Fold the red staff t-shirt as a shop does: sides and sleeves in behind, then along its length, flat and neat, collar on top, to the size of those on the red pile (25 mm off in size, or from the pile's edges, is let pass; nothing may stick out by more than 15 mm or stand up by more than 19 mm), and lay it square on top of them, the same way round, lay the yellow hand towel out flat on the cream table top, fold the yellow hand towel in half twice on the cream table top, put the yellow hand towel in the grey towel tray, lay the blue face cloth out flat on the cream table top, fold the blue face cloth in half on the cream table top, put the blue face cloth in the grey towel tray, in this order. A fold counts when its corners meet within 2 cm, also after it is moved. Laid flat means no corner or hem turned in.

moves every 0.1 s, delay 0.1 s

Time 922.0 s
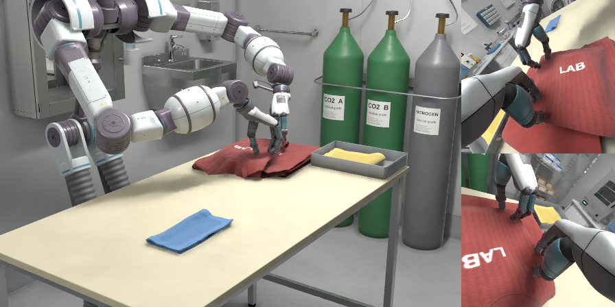C517 R532669821502600500597498525032t521532653i530584655m506585654e409637759 L549669863500600498492502600032t521469653i530416655m506416654e505578986

L500502499
R500501500 L500502499
R500501500 L500502500
R500501500 L500502501
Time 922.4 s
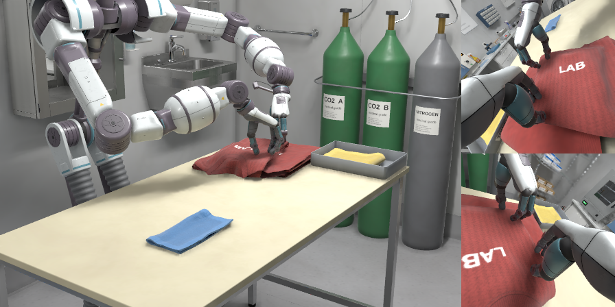C517 R532669821502600500597498525032t521532653i530584655m506585654e408637759 L549670862500600498492502600032t521469653i530416655m506416654e505579986

R500501500 L500502500
L500502500
L500502500
R500501500 L500502500
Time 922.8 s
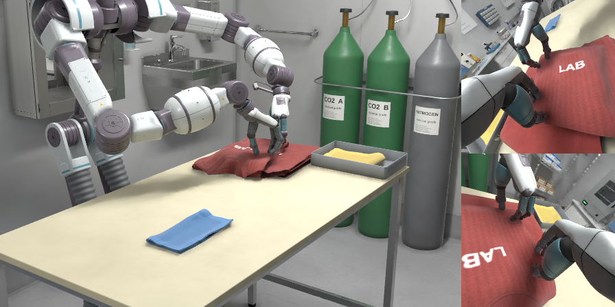C517 R532670821502600500597498525032t521532653i530584655m506585654e408638759 L549671863500600498492502600032t521469653i530416655m506416654e505579986

L500502500
L500502500
L500502500
R500501500 L500502500
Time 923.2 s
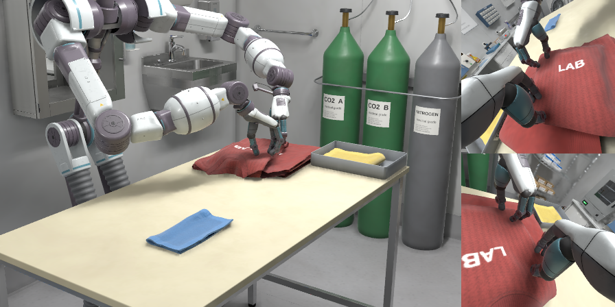C517 R532670821502600500597498525032t521532653i530584655m506585654e408638759 L549672863500600498492502600032t521469653i530416655m506416654e505579986

hold
L500501500
hold
hold
R500501500 L500501500
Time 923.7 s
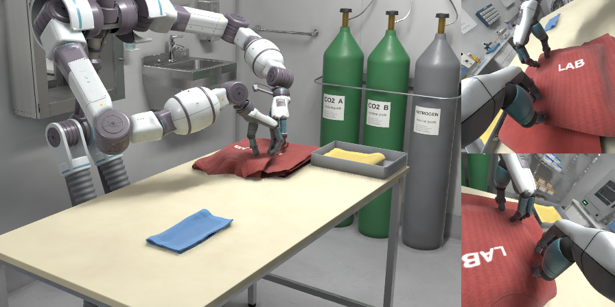C517 R532670821502600500597498525032t521532653i530584655m506585654e408638759 L549673863500600498492502600032t521469653i530416655m506416654e505579986

R500503500 L500503500
R500505500 L500504500t500499500
R501504500 L500504500i500501499
R501503500 L500504500
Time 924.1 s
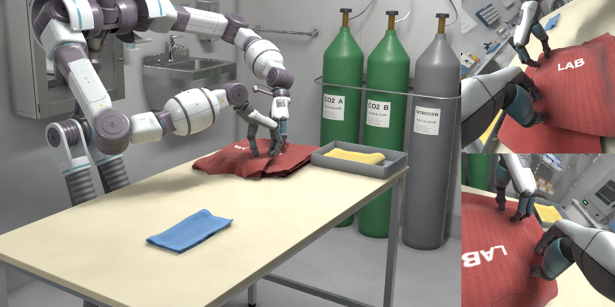C517 R532672821502600500597498525032t521532653i530584655m506585654e408638759 L549673862500600498492502600032t521468653i530416655m506416654e505580985

R500503500
R500503500 Lt500500501
Lm500499501
hold
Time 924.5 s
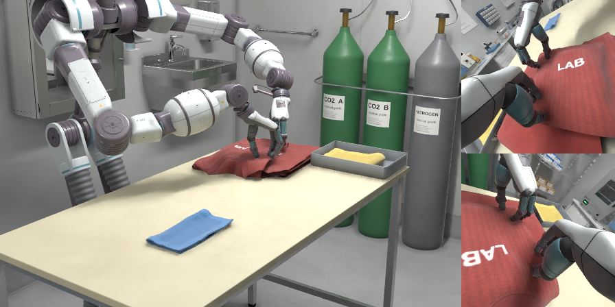C517 R532673821502600500597498525032t521532653i530584655m506585654e408638760 L549674862500600498492502600032t521468654i530416654m506416654e505580985

Li500500501
R500501500
Ri501501499 Lm499499501
Lt501500499
R501501499 L500502501
hold
R500501500i499500501 Lm500499500
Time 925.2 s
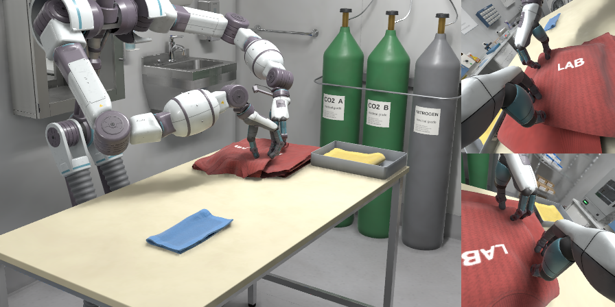C517 R532673821502600500597498525032t521532653i530585654m506585654e408639760 L549674862500600498492502600032t521468653i530416655m505416655e505580985

hold
Lm501499500
Ri500499500
hold
R502501499 L502502499
R503501499 L503502499i500500499
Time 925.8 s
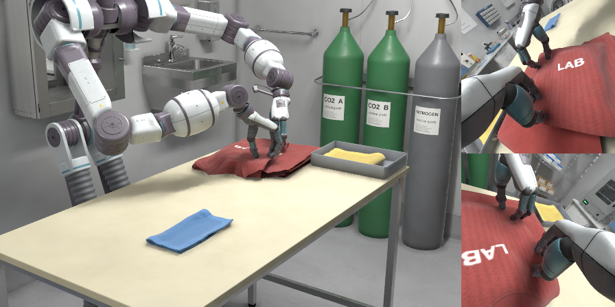C517 R532673821502600500597498525032t521532653i530584655m506585654e408639760 L549674862500600498492502600032t521468653i530416655m506415655e505580985

R504501498 L504503498
R504501498 L505502498
R504501498 L505502498
R504501498 L505502498t499498500m500501500
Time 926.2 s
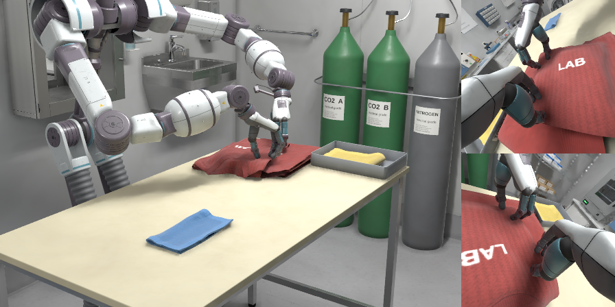C517 R534673820502600500597498525032t522532653i530584655m506585654e409638760 L550674862500600498492502600032t522468653i530416654m506415655e506581984

R504501498 L505502498t500494499i500502500m500502499
R504501498i500501500 L505502498t500492499i500503500m500503499
R504501498 L505502498
R504502498 L505502498t499497499
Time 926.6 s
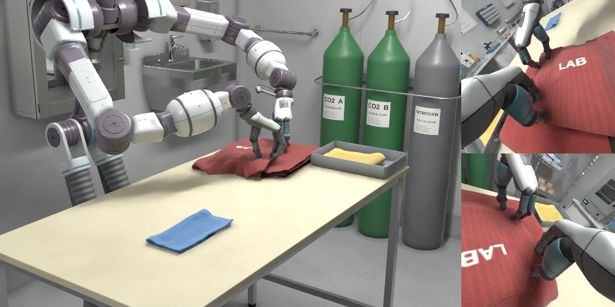C517 R535673820502600500597498525032t522532653i530584655m506585654e409638760 L552674861500600498492502600026t522464653i530418654m506417654e507581983

R504501498 L505502498t499500500
R504501498 L505502498t499501500i500499500
R505501498 L505502497t499502501m500500501
R504502498 L505502497i500498501
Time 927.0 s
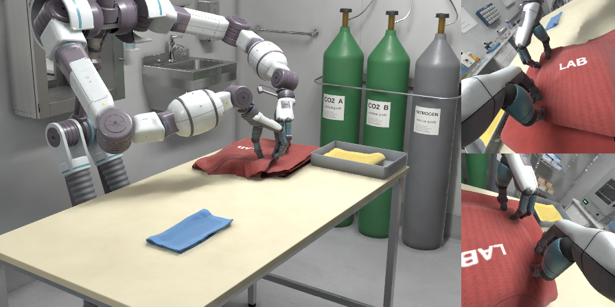C517 R536673819502600500597498525033t522531653i530584655m506585654e410637760 L553674860500600498492502600023t522463652i530420654m506419654e507582982

Rt499501500
L502502499500500500500t499500500
Lm500501500
hold
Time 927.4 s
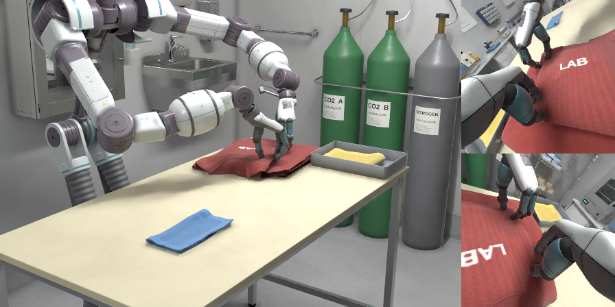C517 R537674818502600500597498525033t522531653i530584655m506585654e411637761 L554674860500600498492502600026t522465653i530419654m506419654e508583981

L501502500
Rt498501500
hold
R500502500 L500502500
R499501501 L499502501
R498501501 L498502501
R497502501 L497502501
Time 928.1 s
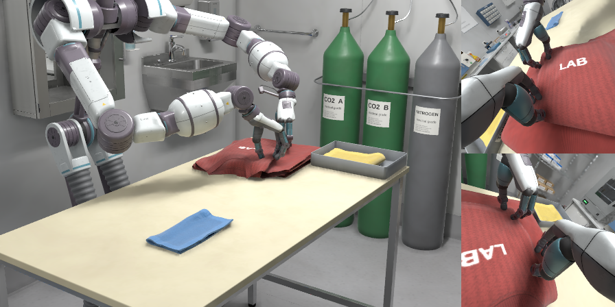C517 R537674819502600500597498525032t521532653i530584655m506585654e410637761 L554674860500600498492502600025t522465653i530418654m506419654e507582982

R497502501 L496502502
R497501501t500499500 L495502502
R496501502 L495502502
R496501502t501497500 L495502502
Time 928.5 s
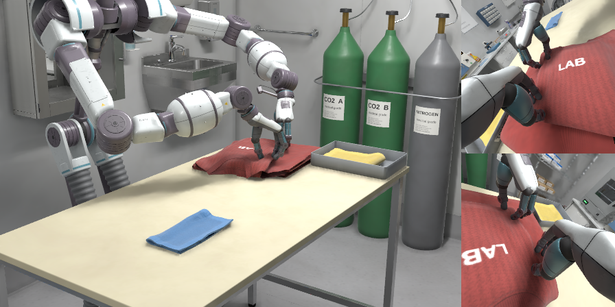C517 R536674819502600500597498525030t520534653i530585655m506585654e410638760 L553674861500600498492502600025t521464653i530417655m506419654e507582983

R497501502i500499500 L495502503
R497501502t501496500 L495502503
R496501502t502496501 L495502503
R496501502 L495502502
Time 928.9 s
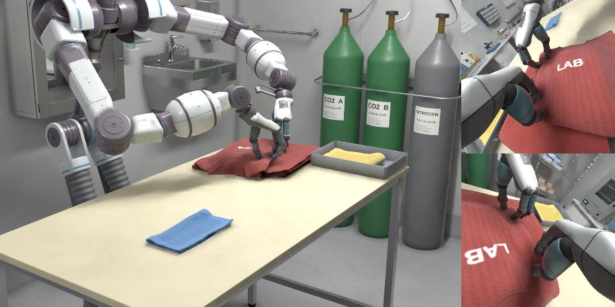C517 R534674820502600500597498525031t520533652i530584655m506585654e409638760 L551674862500600498492502600026t521464653i530417655m506419654e506581984

R496501502 L495503502
R496501502t501497501 L495503502
L496502502
hold
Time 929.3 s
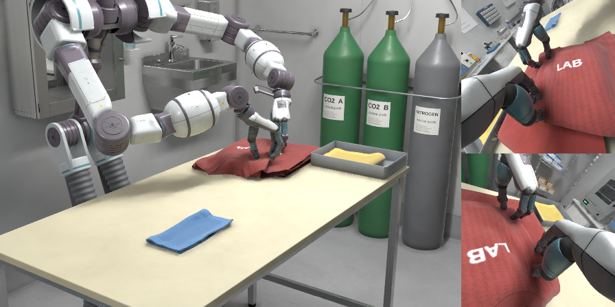C517 R533674820502600500597498525032t521532653i530584655m506585654e408639760 L550674862500600498492502600026t521464653i530417655m506419654e506581985

hold
hold
Rt501497500
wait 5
Rt501498500
hold
Rt501499501i501500499
Ri500498499
Rt500504500i500496500m500499500
Rt500507498i500494499m500497499
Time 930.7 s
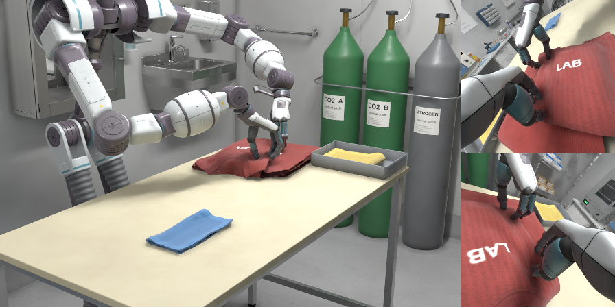C517 R533674820502600500597498525032t522532653i530583654m506585654e408639760 L549674862500600498492502600026t521464653i530417655m506419654e505581985

hold
Rt501503500i500497500m500498500
Ri500499500
Rt500499500
Ri500499500m500499500
hold
Ri500500501
Rt500499501
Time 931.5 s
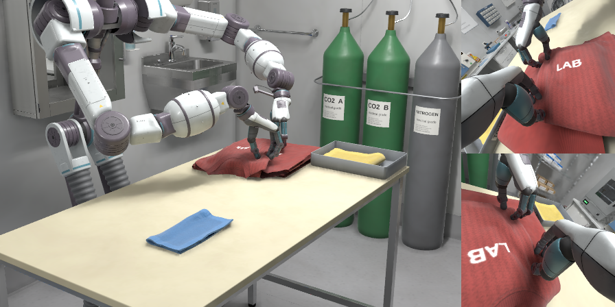C517 R533674821502600500597498525024t521535653i530579655m506581654e407639760 L549674862500600498492502600026t521464653i530417655m506419654e505581985

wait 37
R501501499 L500502500
R503500499 L501502499
R503500499 L502502499
R503500498 L503501499
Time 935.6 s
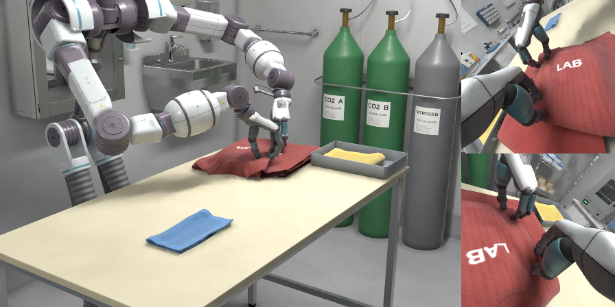C517 R533674820502600500597498525025t522534653i530579655m506581654e408639760 L550674862500600498492502600026t521465653i530417655m506419654e506581985

R503499498 L503500498
R503497499 L502498498
R502495499 L502495499
R501492499 L501491500
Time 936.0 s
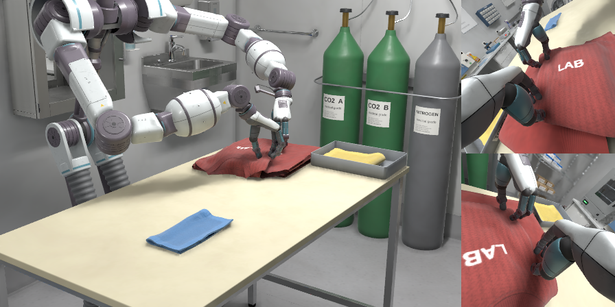C517 R534673820502600500597498525025t522534653i530579655m506581654e409638760 L551673862500600498492502600026t522465653i530417655m506419654e506581984

R501489500 L501488500
R500487500 L501487500
R500488500t500498500i500505500m500503501 L501489500t500502500i500499500m500498500
R500493500t500497500 L500494500t500504500i500498500m500496500
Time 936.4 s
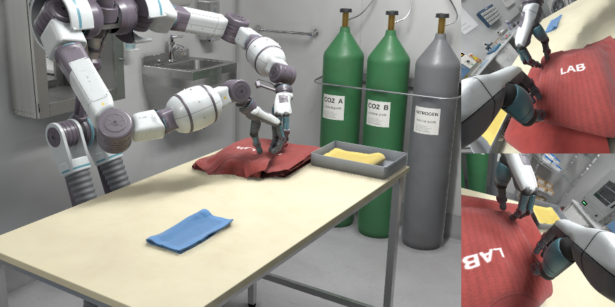C517 R535668820502600500597498525025t522534653i530579655m506581654e410637759 L551668862500600498492502600026t522465653i530417655m506419654e506580985

Rm500503500 Lt500503500
Rt500499500
hold
R500500500 L501499500t500498500i500502500m500502500
R500495499 L503495501499501500500t500495500i500505500m500505500
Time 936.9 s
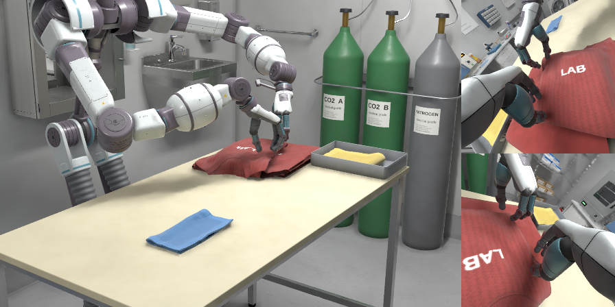C517 R535666820502600500597498525032t521532653i530584655m506584654e410636759 L551667862500600498492502600032t521468653i530416655m506415655e506579985

R499489498 L506491502499503500500t500491500i500509500m500509500
R496485497 L509490505498506500500t500490500i500510500m500510500
R493485496 L511491507497508501500t500499500i500502500m500501500
R492484495 L514492509496510501500t500494499i500505499m500502499
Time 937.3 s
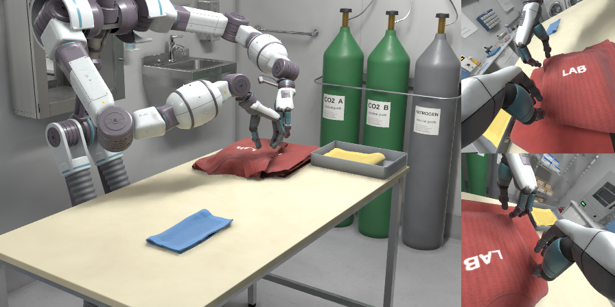C517 R534662819502600500597498525032t521532653i530584655m506584654e411635758 L554664862500600496497504600015t521460653i530424655m506424655e506578986

R491483494500500501500 L516492510495511501500t500499500i500503500m500503500
R489483494 L518492512495512501500t500497500i500504500m500505500
R487485493 L519493513495513501500i500501500m499500500
R487485492 L519494513495514502500t501492498i500505498m500502499
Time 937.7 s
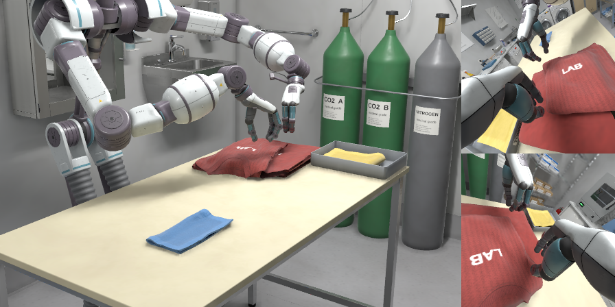C517 R530655816501600500597499525032t521532653i530584655m506584654e409633754 L560660867498599490513511599008t522457653i530428655m506428655e506579985

R487485492 L520494512495513502500t500499500i500501500m500501500
R486487492500500501500 L520494512494512501500t500498500i500502500e508506487
R486488493 L519496511494511501500t500494498i500505499m500503499e508506486
R486489493 L518497510495510502500t500502500i500499500m499500500e508508485
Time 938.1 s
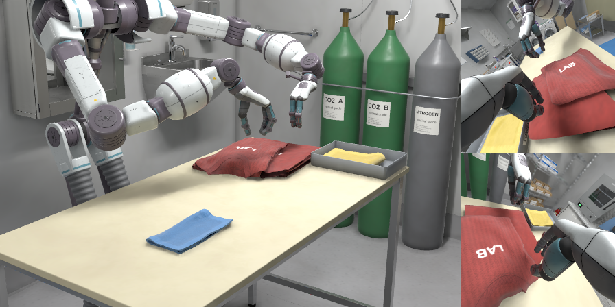C517 R523648813501600500597499525032t521532653i530584655m506584654e404631749 L569657873492598480534521592002t522453652i530431654m506429654e509583979

R486491493 L516500509496508502500t499503501i500497501m500500501
R486493493e491496489 L516503507497506502500m500499501
R486492492500499501500 L516504507497505502500
R483494493500498501500 L516508506496505502500
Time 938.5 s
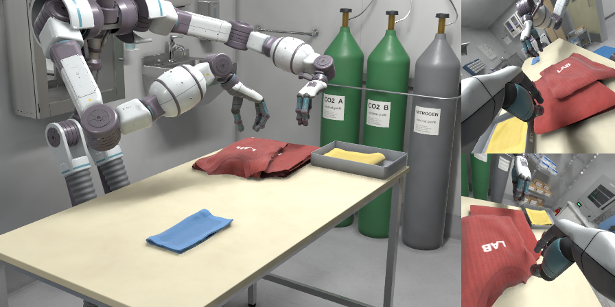C517 R517644809501600500597499525032t521532653i530584655m506584654e400629744 L576656876487596475543528586005t521455653i530430655m506429655e512588973

R482494493501497501500 L517512506496504502500
R482494493501497500500 L517514505497504502500
R482495493500497500500 L516516505497504502500
R483497494500497501500 L513517504497503502500
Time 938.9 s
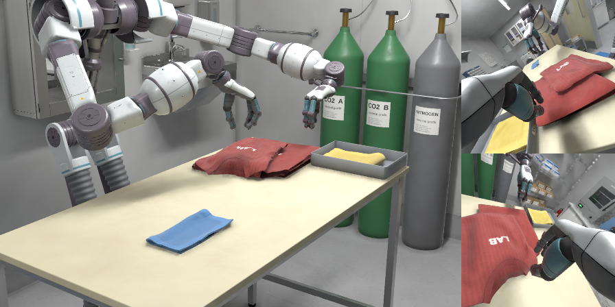C517 R510642807501600501596499528032t521532653i530584655m506584654e395629741 L582661879483594470547535581005t521455653i530430655m506429655e515592965

R485497495500497501500 L511517504497502502500
R487497496500498500500 L509517503498502502500
R489498497500498500500 L506516501499501501500
R492500497 L502515500
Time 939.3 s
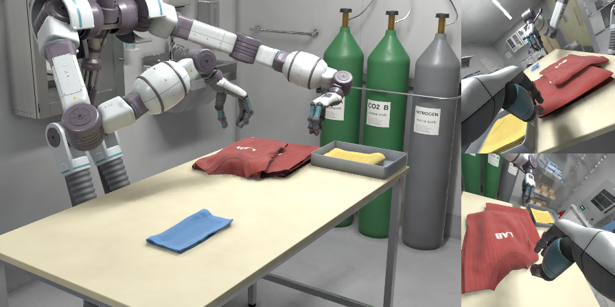C517 R503640805501600500595499532032t521532653i530584655m506584654e390628738 L587668880478591466549541577005t521455653i530430655m506429655e518598954

R495500498 L500514500500500500500
R496500500 L499515500e502504491
R496500500 L500516500
R496500499 L500515499500500500500
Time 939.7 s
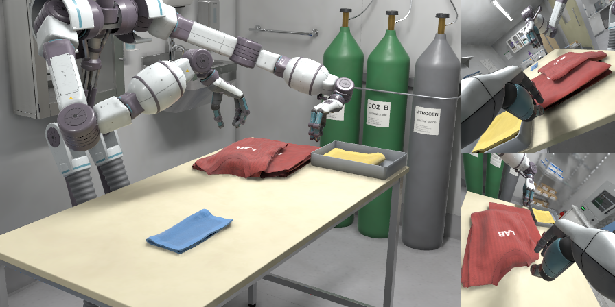C517 R500640804500600500594500533032t521532653i530584655m506584654e387628737 L588674880477591465549542577005t521455653i530430655m506429655e518601949

R496501499 L499515498
R497500499 L499513498
R498500500 L500511500500500500500
R499501500 L499510499
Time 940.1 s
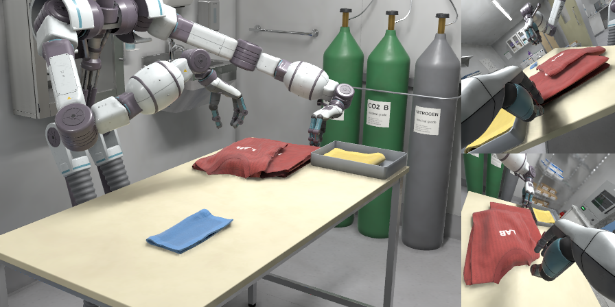C517 R499640803501600500594500533032t521532653i530584655m506584654e386627736 L587680880477591465549542576004t521455653i530431654m506430654e518604945

L500506498i500499500
L500503499
R499500500
Lm500498501
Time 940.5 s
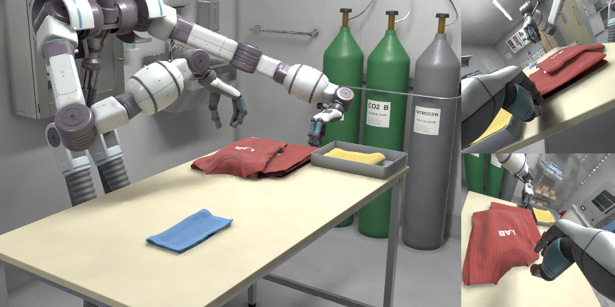C517 R498640803500600500594500533032t521532653i530584655m506584654e385628736 L587683879477591464549542576004t521455653i530429655m506430654e518605943

R500500500
hold
L499501500
L498501499m500497501
L496501498
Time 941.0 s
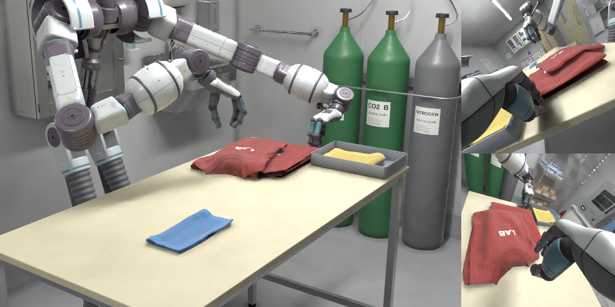C517 R498640803500600500594500533032t521532653i530584655m506584654e385628736 L587683879477591465549542576005t521455653i530429655m506430654e518605943

L495501497
L495501497
L494501497
L494500497
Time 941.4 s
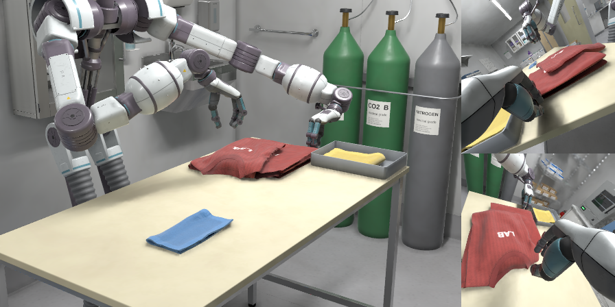C517 R498640803500600500594500533032t521532653i530584655m506584654e385628736 L585683878477591465549542576005t521455653i530429655m506429655e518605945

L495500497
L495500497
L495501497
L495501497
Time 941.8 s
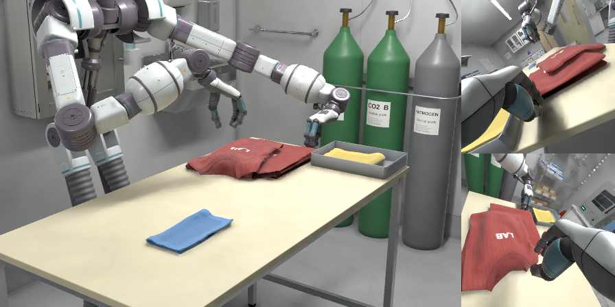C517 R498640803500600500594500533032t521532653i530584655m506584654e385628736 L583683877477591465549542576005t521455653i530429655m506429655e517605948

L494501497
L494500497m500499500
L495500497
L495500497
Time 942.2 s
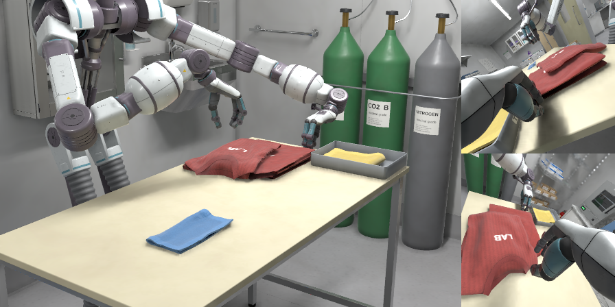C517 R498640803500600500594500533032t521532653i530584655m506584654e385628736 L581683876477591465549542576005t521455653i530429655m506429654e516606951

L495500497m500499501e500497505
L495501497
L495501497
L494501497m500499501
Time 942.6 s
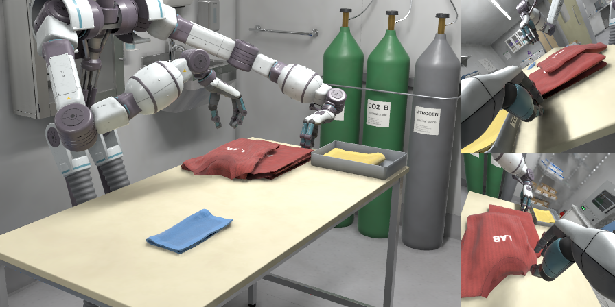C517 R498640803500600500594500533032t521532653i530584655m506584654e385628736 L579683874477591465549542576005t521455653i530429655m506429654e515605953

L495501497
L495501497
L495501497
L494501497
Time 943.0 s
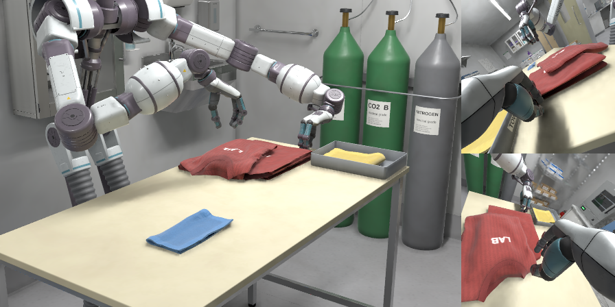C517 R498640803500600500594500533032t521532653i530584655m506584654e385628736 L577683873477591465549542576005t521455653i530429655m506429655e514605955

L494501497
L495501498
L495501497m500499500
L495501497
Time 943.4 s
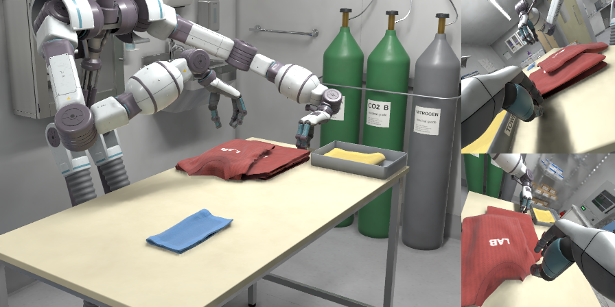C517 R498640803500600500594500533032t521532653i530584655m506584654e385628736 L574683872477591465549542576005t521455653i530429655m506429655e514605957

L497501498
hold
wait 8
L498501499
L496501498
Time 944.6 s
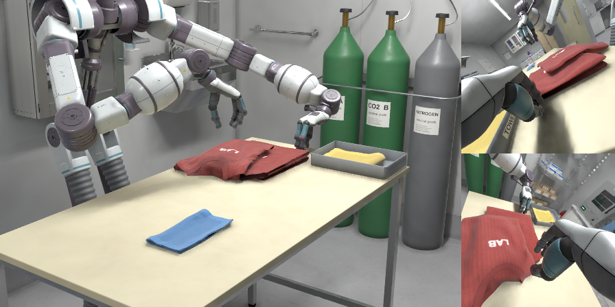C517 R498640803500600500594500533032t521532653i530584655m506584654e385628736 L574683872477591465549542576005t521455653i530429655m506429654e513605957

L495500498m500498501
L495500498
L495500498
L494500498
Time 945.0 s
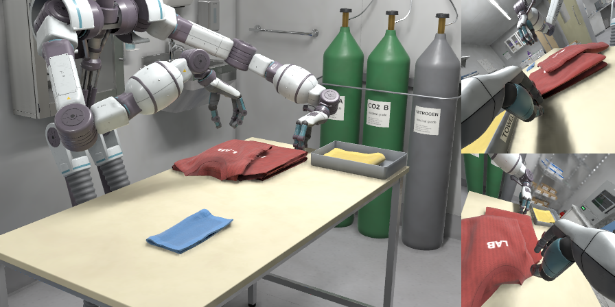C517 R498640803500600500594500533032t521532653i530584655m506584654e385628736 L571683871477591465549542576005t521455653i530429655m506429655e512605959

L495500499
L495501498m500499500
L494501498
R500500500 L494501498
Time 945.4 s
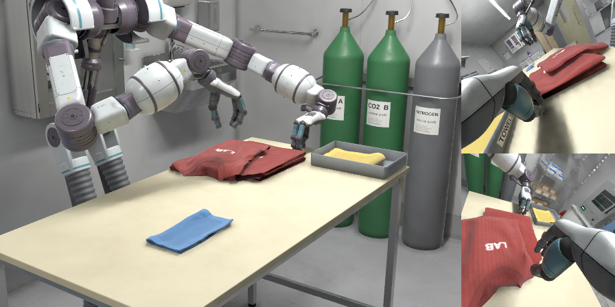C517 R498640803500600500594500533032t521532653i530584655m506584654e385628736 L570683870477591465549542576005t521455653i530429655m506429655e512605961

L494500498
L494500497
L494500498
L494500498e500496503
